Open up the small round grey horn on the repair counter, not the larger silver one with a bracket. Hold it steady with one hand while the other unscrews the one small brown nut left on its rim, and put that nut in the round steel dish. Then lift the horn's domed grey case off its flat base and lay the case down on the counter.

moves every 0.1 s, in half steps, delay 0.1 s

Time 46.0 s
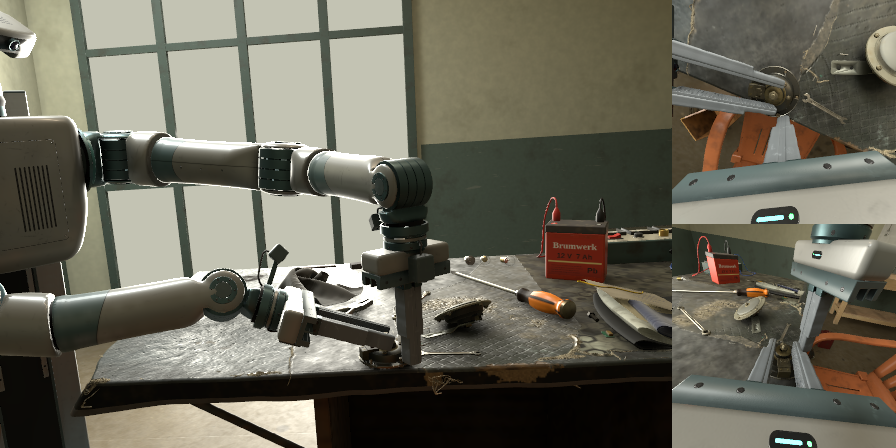C511 R516584452593535509510500400030e370558426 L523590442501600498585500552000e473518512

L486498481
R497518495 L473498477
L468498482e498496498
L471498496
L479498508
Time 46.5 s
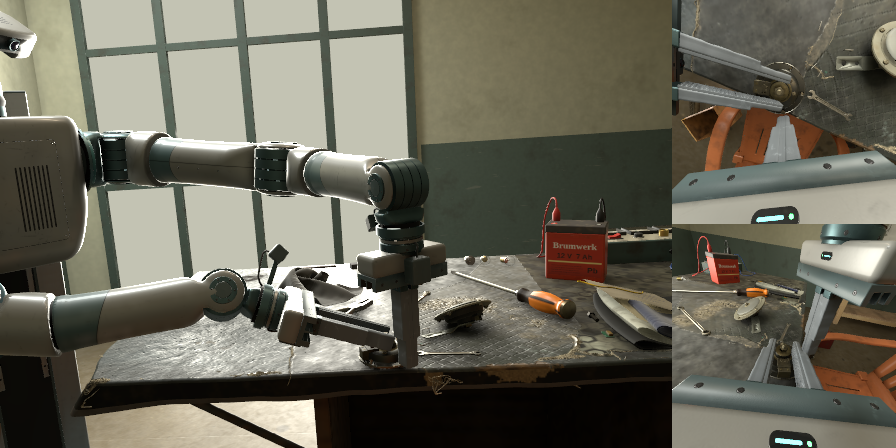C511 R516584452593535509510500400030e370558426 L521589439501600499586500552000e471518509

L495500517
L510500520
L521502524
L528500525
R496518493 L530500518
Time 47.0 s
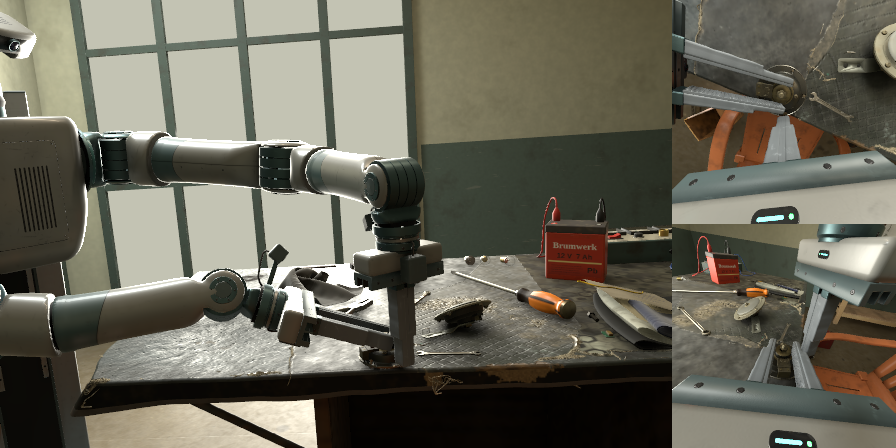C511 R516584452593535509510500400030e370558426 L520589440501600497586500551000e473517513

L520500508
R496518493 L502500491
L486498481
L473498479
R497518495 L468498482
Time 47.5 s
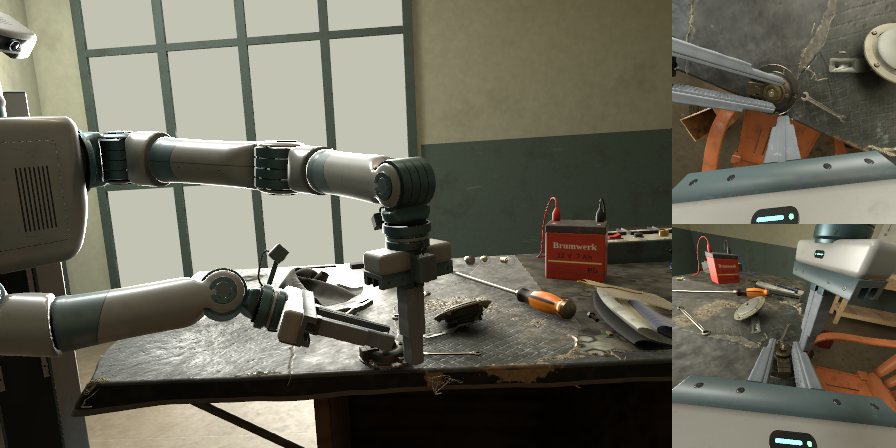C511 R516584452593535509510500400030e370558426 L523589440501600499586500552000e471517510

L471500496
L479500508
L491500516
L504500518
L512500518
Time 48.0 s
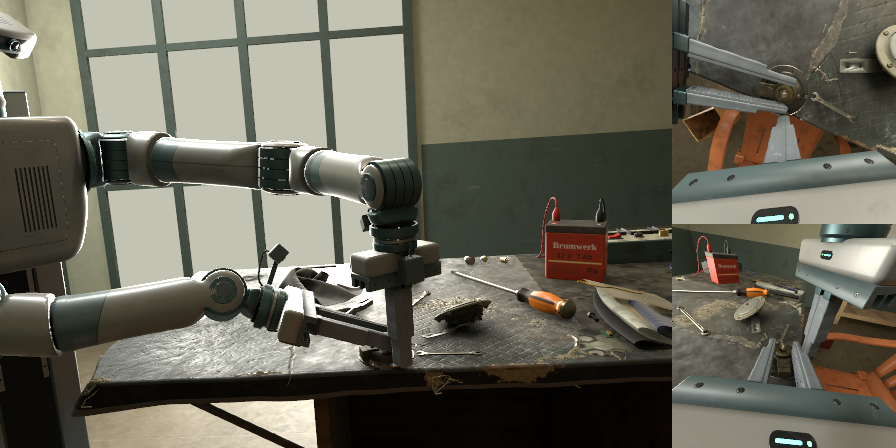C511 R516584452593535509510500400030e370558426 L519589439502600498586500551000e473518513

L516500517
R496518493 L521500512
L521500504502502500500
L521498502498518498500
L520496500493536495500
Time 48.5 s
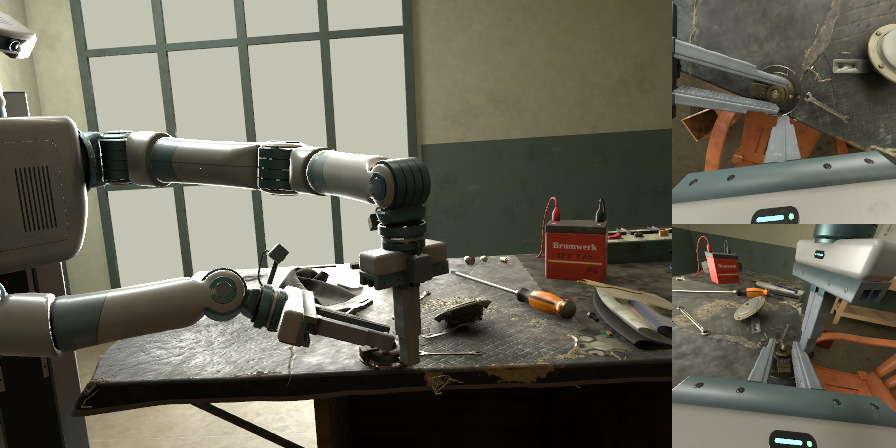C511 R516584452593535509510500400030e370558426 L522589441501600498586500551000e472518512

L518496500486556493500
R497518495 L513498501482566492500e522504548
L508498500485554495500
L502496500489536496500
hold
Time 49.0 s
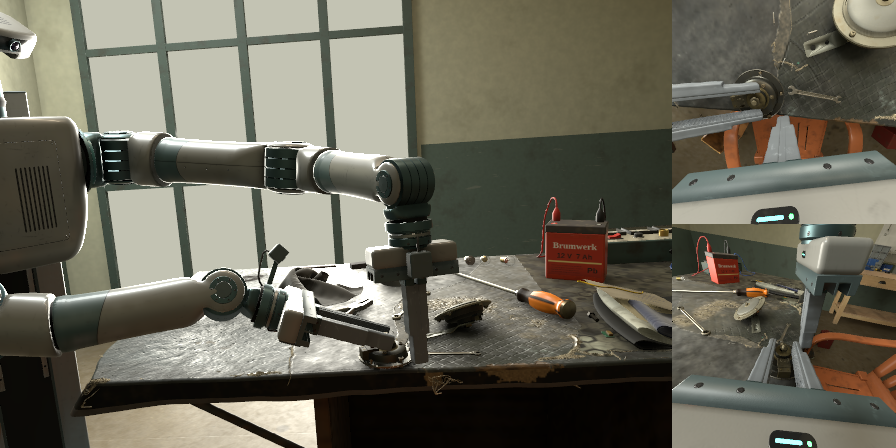C511 R516584452593535509510500400030e370558426 L526589441503599488598500519000e475518518

hold
hold
L498500500
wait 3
L489498494507476503500
L478500490513450505500
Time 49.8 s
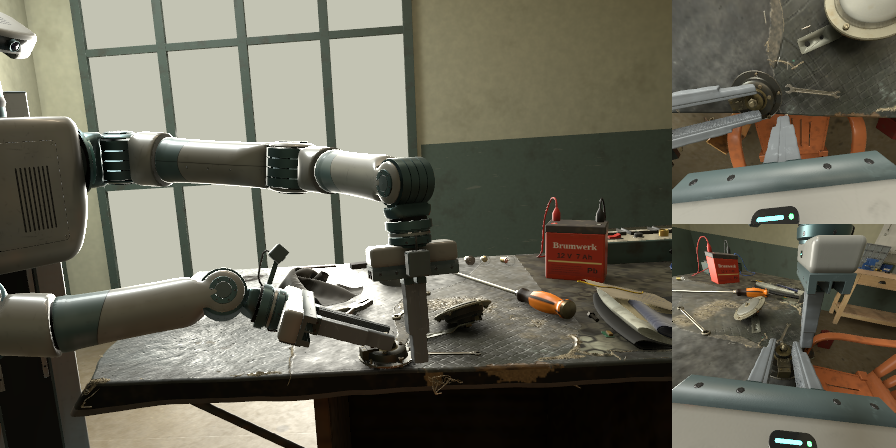C511 R516584452593535509510500400030e370558426 L526589440502599487599499514000e476518520

L464500485520434506500
L459500488520432506500
L463500498515452505500
L473500510509472502500
L492500518
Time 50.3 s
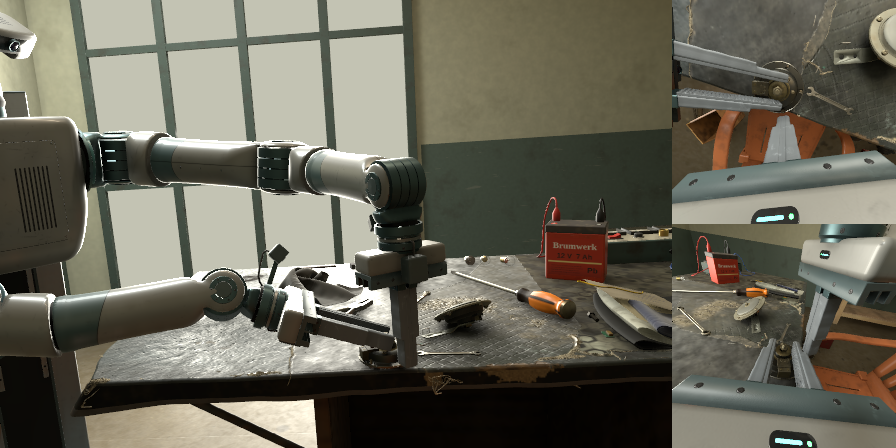C511 R516584452593535509509500400030e370558426 L520589438502600497588500548000e472518511

L504500520
L514500519
L519500521
R496518493 L521500512
L522500506502502500500
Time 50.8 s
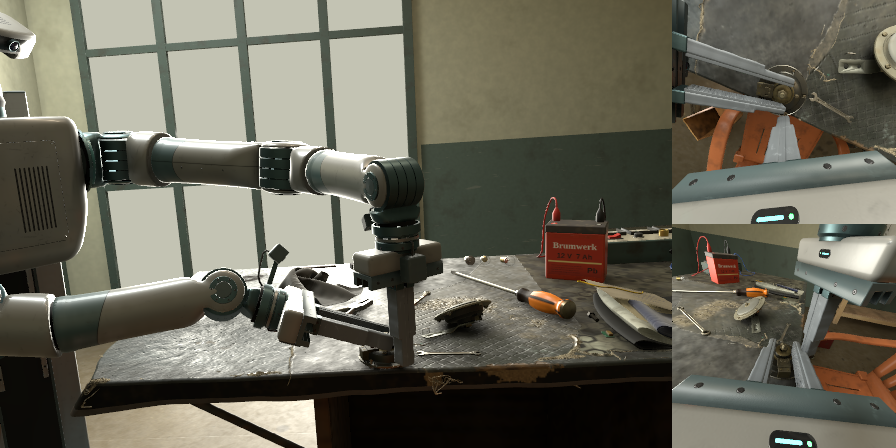C511 R516584452593535509510500400030e370558426 L520589439501600498585500552000e473518513

L521500504498518498500
L520498500491538496500
L516498499484558493500
R497518496 L512498500482566492500e521502551
L506496499484556493500e517500541
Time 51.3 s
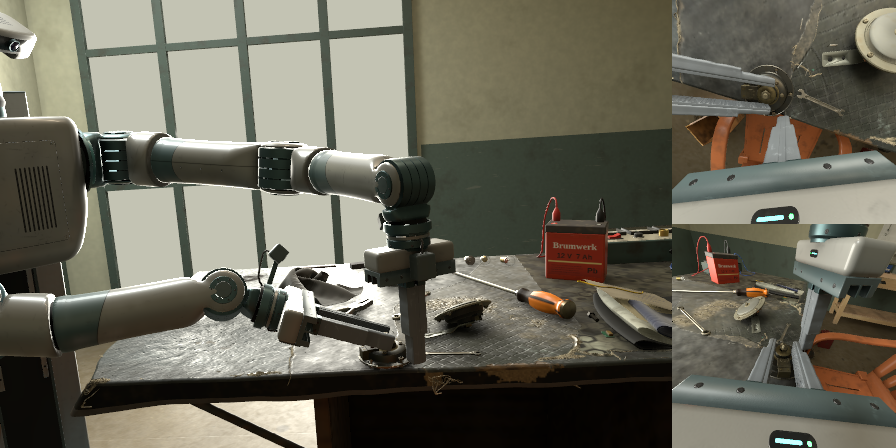C511 R516584452593535509510500400030e370558426 L525589441502600494592500539000e473518513

L502496498489536496500
R497518495
hold
hold
L498498500
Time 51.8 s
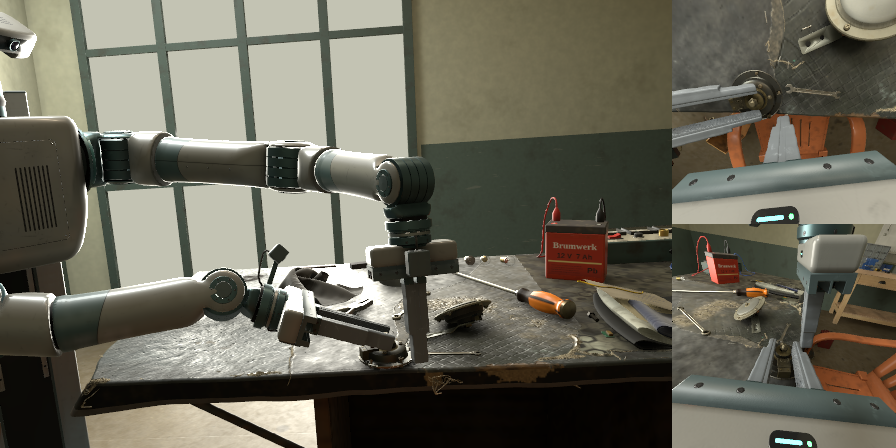C511 R516584452593535509509500400030e370558426 L526589440502599486599500515000e476518520

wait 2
L491500494504504501513
L483500489511510502500
L470500486515514501500
L465500489518516500500
L467500497518516500500
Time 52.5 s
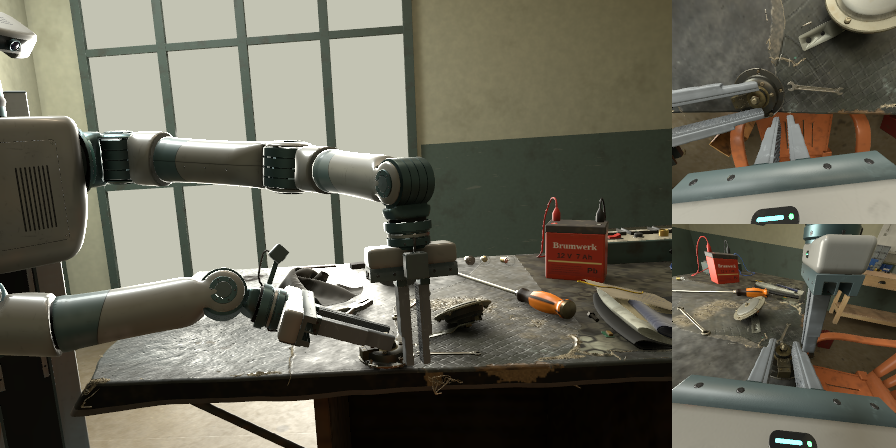C511 R516584452593535509509500400030e370558426 L524589439501599490599500511013e474518515

L472500504516514501500
L482500510513510501500
L489500515
L495500513
L497498513
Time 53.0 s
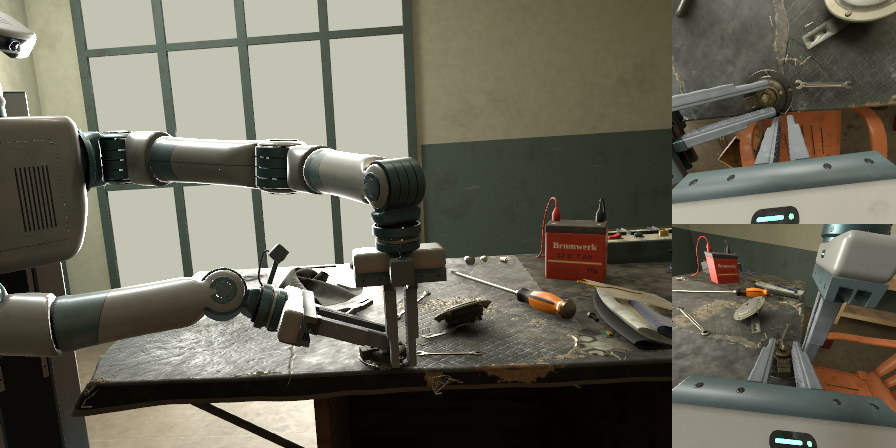C511 R516584452593535509509500400030e370558427 L519589439500600500600500503013e472517510

hold
hold
hold
hold
L498500500500500500487
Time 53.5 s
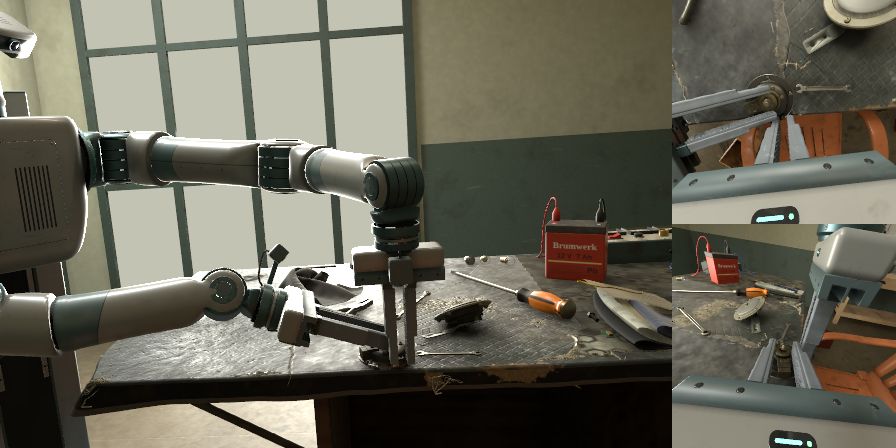C511 R516584452593535509509500400030e370558427 L519589441500600500600500502013e473517512

hold
hold
hold
L500500502500480500500
L502500502500444500500
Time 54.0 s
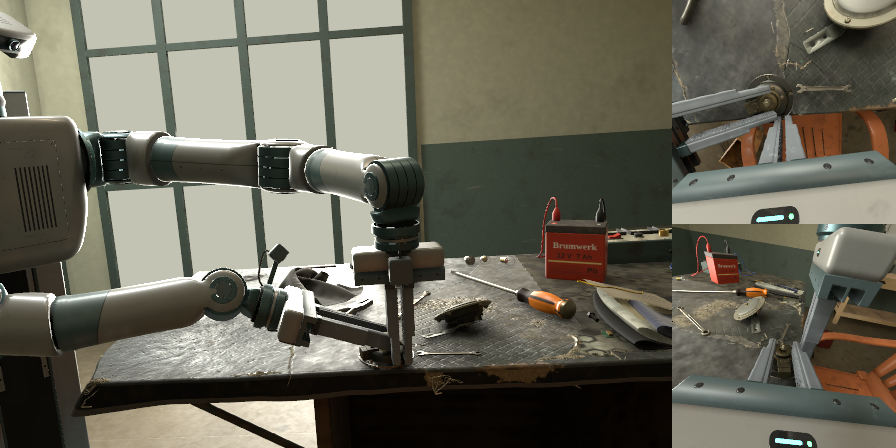C511 R516584452593535509509500400030e370558427 L519589441500600500600500502006e472517512

L505500503500406498500
L507498505500378498500
L508498507500366498500
L506498509500364500500e496500493
L504496507500388500500e497498495
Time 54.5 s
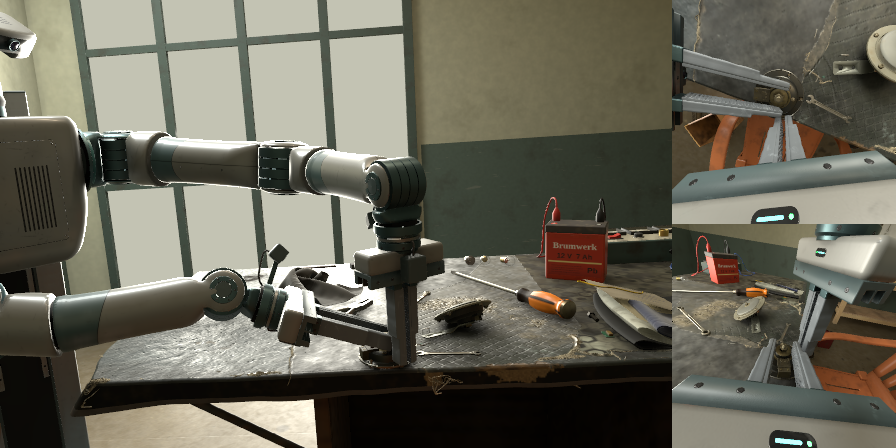C511 R516584452593535509509500400030e370558427 L520589441500600500583500556006e472518512

L501496506500426500500e498494492
hold
hold
hold
hold
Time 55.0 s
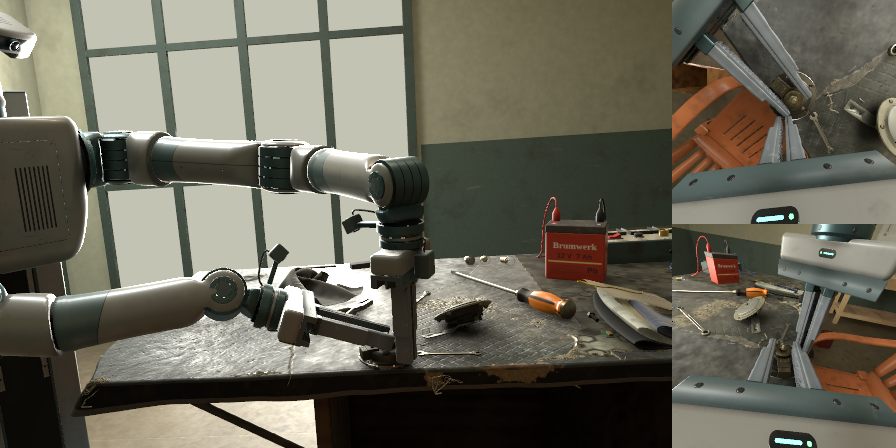C511 R516584452593535509509500400030e370558427 L521589442500600500545500589006e473517513

hold
L498496502500500500510
L498496502500500500507
L498498502
hold
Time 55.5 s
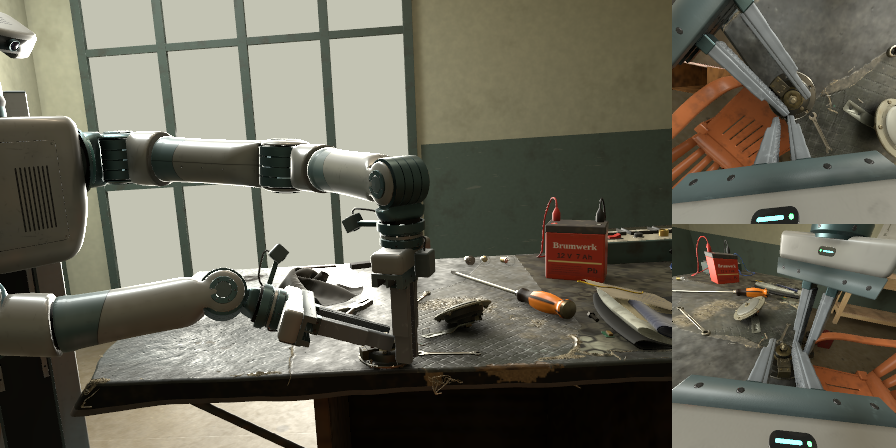C511 R516584452593535509509500400030e370558427 L521589443500600500545500589013e473517513

L495502497502522500500
L495504497502560500500
L493504495500598500500
L491502494500624500500
L489500494500634500500
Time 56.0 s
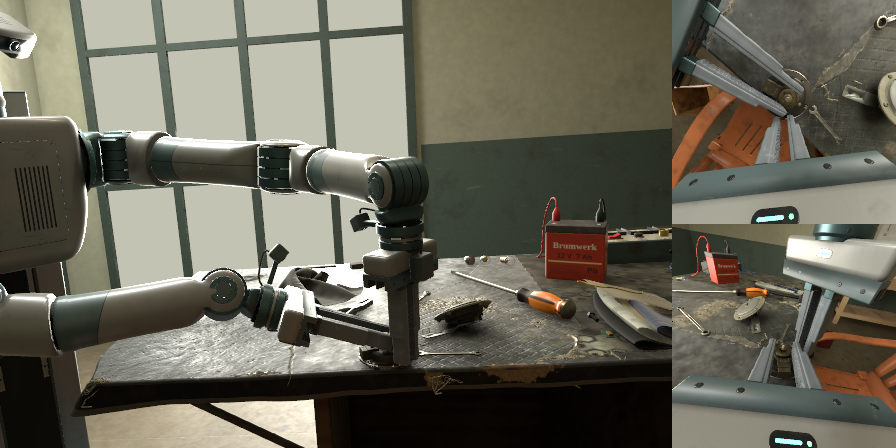C511 R516584452593535509509500400030e370558427 L521589442500600500571500571013e472517512

L489500496500634500500
L489500498500610500500e499498496
L494500499500572500500
L496498499
hold
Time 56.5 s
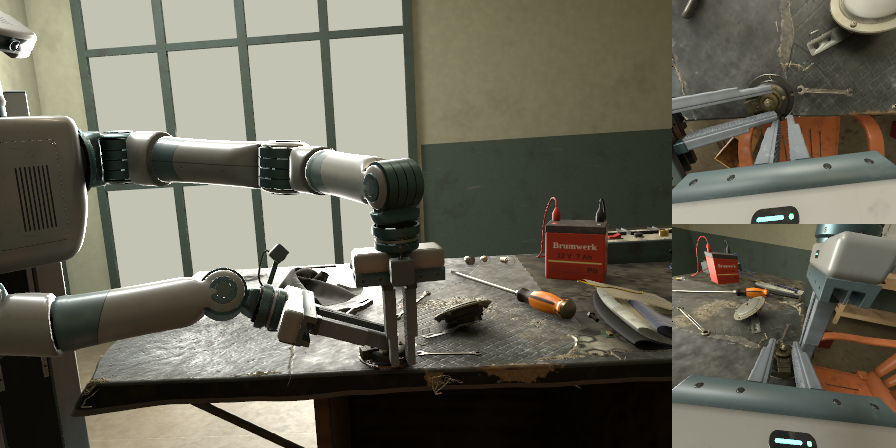C511 R516584452593535509509500400030e370558427 L519590441500600500600500505013e473517513

hold
hold
hold
L498498500500500500487
hold
hold
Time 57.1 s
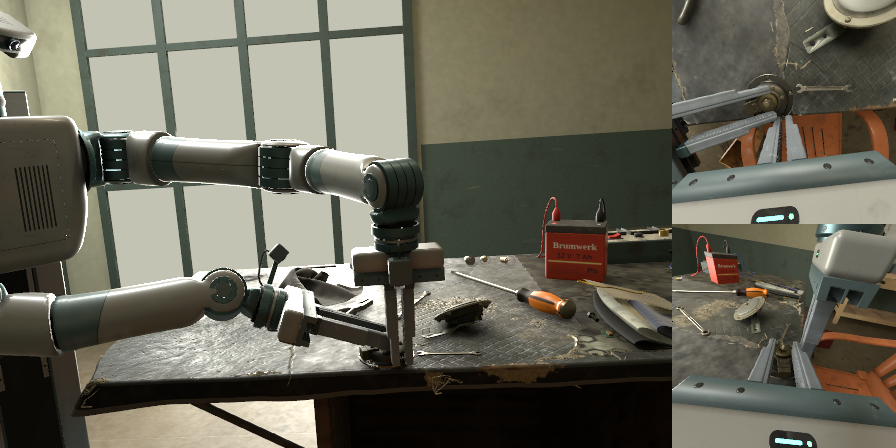C511 R516584452593535509509500400030e370558427 L519589441500600500600500502006e473517513

hold
L500498502500480500500
L502498502500444500500
L505496503500406500500
L507494505500378500500
L508494507500366500500
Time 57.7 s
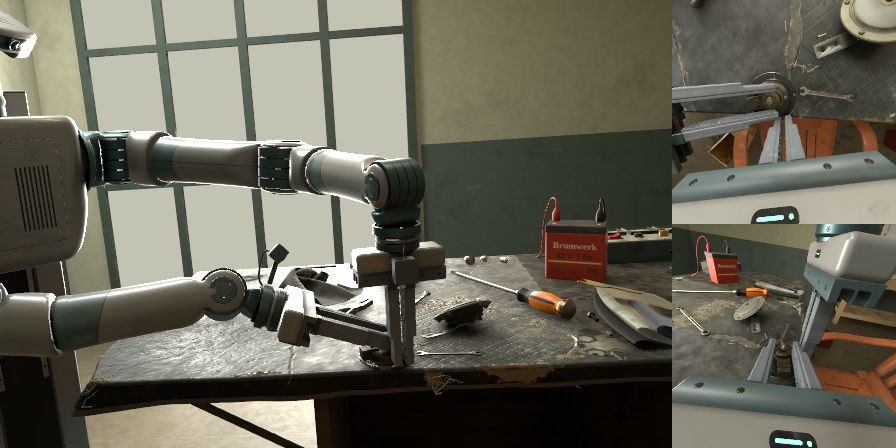C511 R516584452593535509509500400030e370558427 L519589441500600500597500524006e473517512

L506494507500364500500e498496488
L504492507502386500500
L501492506502426500500
hold
hold
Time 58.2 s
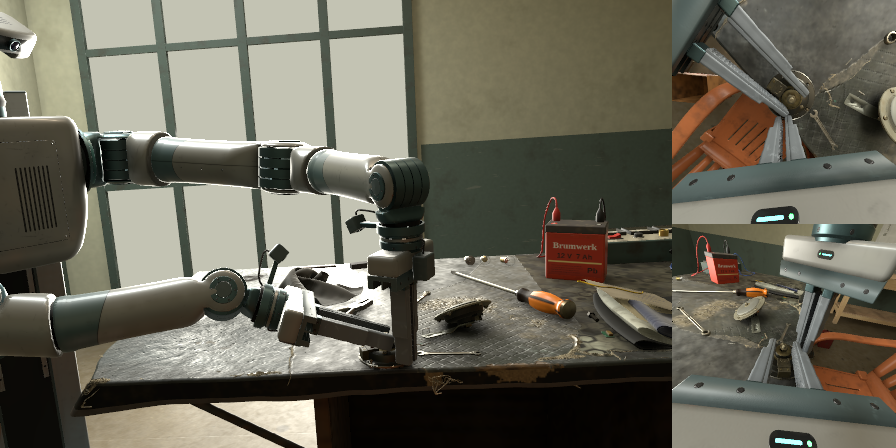C511 R516584452593535509509500400030e370558427 L521589442500600500550500587006e473517512

hold
hold
hold
L496498501
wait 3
L496498501500500500510
L496498501500500500507
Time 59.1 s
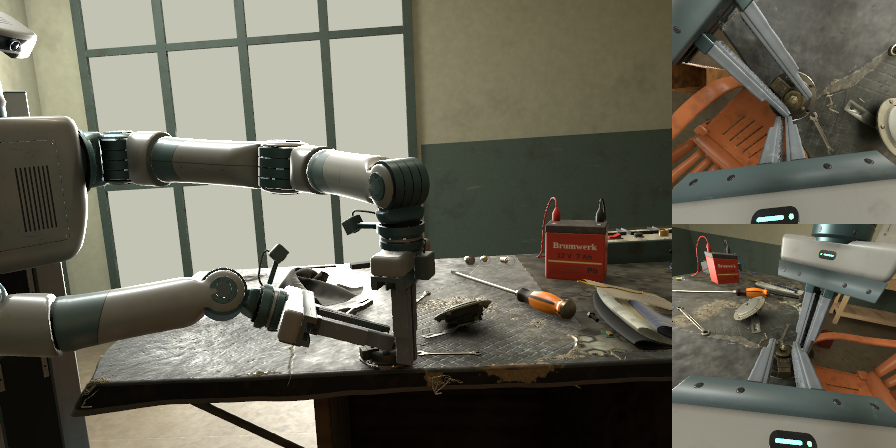C511 R516584452593535509509500400030e370558427 L521589442500600500545500589006e473517512

hold
hold
L498500500500514500500
L496500499500550500500
L493500497500588500500
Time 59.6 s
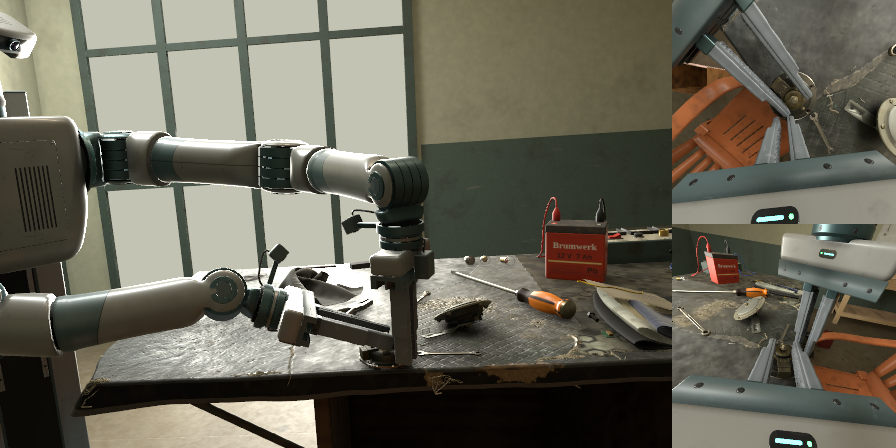C511 R516584452593535509509500400030e370558427 L521589442500600500546500589013e473517513

L491498494500620500500
L489498494502634500500
L489498494502636500500e495494487
L489498496502618500500
L493498497500578500500
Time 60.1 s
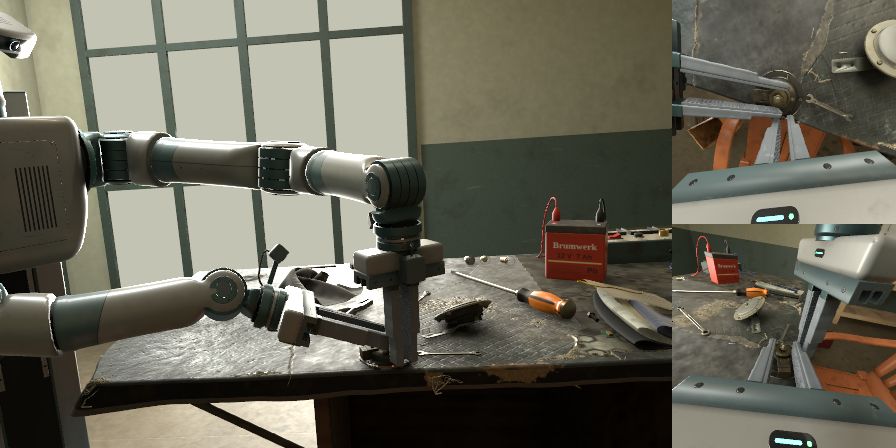C511 R516584452593535509509500400030e370558427 L520589441500600500593500536013e473518512

hold
hold
L498498500500504500500
hold
hold
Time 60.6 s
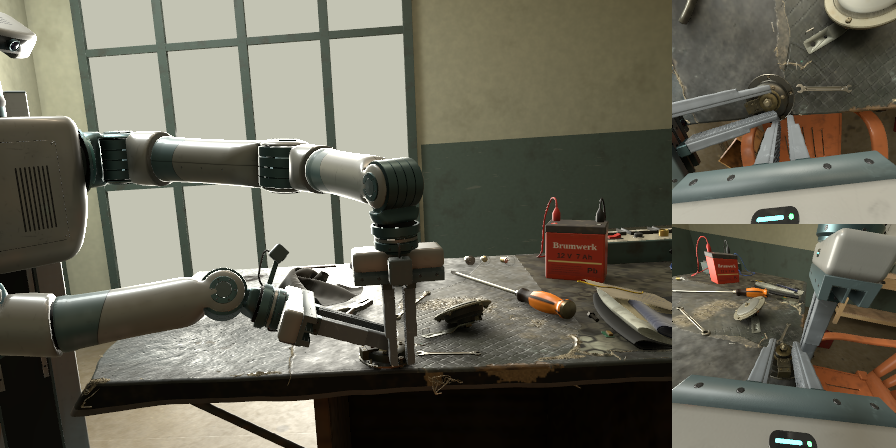C511 R516584452593535509509500400030e370558427 L519589441500600500600500502013e473517512

L498500500500500500487
hold
hold
hold
L498500502500486500500
L500498502500452500500
